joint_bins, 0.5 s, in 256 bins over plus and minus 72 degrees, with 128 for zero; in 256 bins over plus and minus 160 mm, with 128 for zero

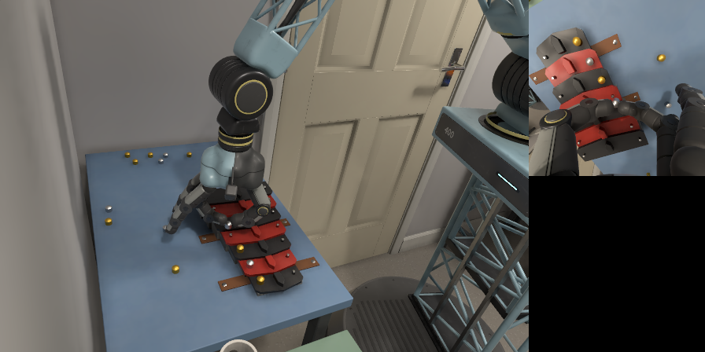R joints 0 41 11 109 -13 31 28, 685 92 69, 1 0 -100, 99 -15 1, 5, tips 0 -17 158, 30 103 172, 0 12 160, -30 104 172. Torso joints 524. Camera 743 665 555, -17 -83 -54, -99 13 11

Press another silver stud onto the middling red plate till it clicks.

128 127 128 130 128 127 127 0 128 128 128 128 124 130 128 127 128 128 121 131 128
